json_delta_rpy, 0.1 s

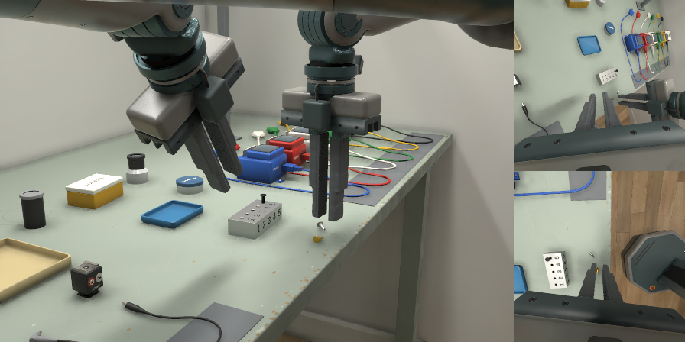R 531 156 764, 0 -1 -100, -90 -43 1, 15. L 512 320 844, 40 -45 -80, 30 -76 58, 17. Camera -101 579 1041, 86 -42 -28, -44 -90 0

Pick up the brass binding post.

{}
